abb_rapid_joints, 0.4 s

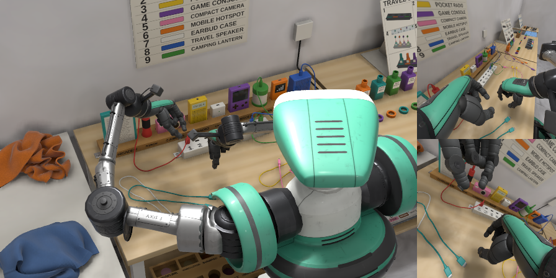R joints 83 9 -75 105 40 -108 96, 464 85 118, -3 9 -100, 97 -23 -5, 15, tips 15 26 125, 15 67 126, 6 43 74, -10 40 66, -21 39 60. L joints 93 59 -69 89 124 -76 0, 510 168 226, -45 -40 -80, -73 68 6, 10, tips 15 -28 124, 16 -63 125, 6 -43 73, -9 -40 65, -21 -39 59. Torso joints 200. Base. Camera -653 608 1324, 67 -31 -67, -41 -91 1
T_ROB_R: MoveAbsJ [83.0,9.3,-74.8,104.7,40.2,-107.7,95.6], vmax, fine, tool0;
T_ROB_R: g_MoveTo 14.5;
T_ROB_R: Set_thumb [15.5,25.8,124.6];
T_ROB_R: Set_index [15.4,67.3,125.9];
T_ROB_R: Set_middle [6.1,43.3,74.5];
T_ROB_R: Set_ring [-10.1,39.9,66.1];
T_ROB_R: Set_little [-21.0,39.0,59.7];
T_ROB_L: MoveAbsJ [92.6,58.7,-68.9,89.1,123.9,-75.7,0.0], vmax, fine, tool0;
T_ROB_L: g_MoveTo 10.0;
T_ROB_L: Set_thumb [15.4,-28.1,123.6];
T_ROB_L: Set_index [15.8,-63.1,124.7];
T_ROB_L: Set_middle [5.9,-43.1,73.4];
T_ROB_L: Set_ring [-9.5,-40.4,65.3];
T_ROB_L: Set_little [-21.4,-39.4,59.0];
Set_torso [199.7];
Set_base [0.0,0.0,0.0];

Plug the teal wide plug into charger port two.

T_ROB_R: MoveAbsJ [88.6,0.3,-88.7,99.8,46.0,-112.8,116.9], vmax, fine, tool0;
T_ROB_R: g_MoveTo 14.3;
T_ROB_R: Set_thumb [15.4,26.0,124.6];
T_ROB_R: Set_index [15.3,67.2,125.9];
T_ROB_R: Set_middle [6.0,43.7,75.0];
T_ROB_R: Set_ring [-10.2,40.3,65.6];
T_ROB_R: Set_little [-20.6,39.0,59.8];
T_ROB_L: MoveAbsJ [89.6,53.9,-66.7,81.2,134.3,-83.1,-8.9], vmax, fine, tool0;
T_ROB_L: g_MoveTo 6.8;
T_ROB_L: Set_thumb [15.3,-31.9,123.4];
T_ROB_L: Set_index [15.4,-60.5,124.6];
T_ROB_L: Set_middle [6.1,-43.2,74.1];
T_ROB_L: Set_ring [-10.5,-40.4,65.3];
T_ROB_L: Set_little [-20.6,-39.4,59.2];
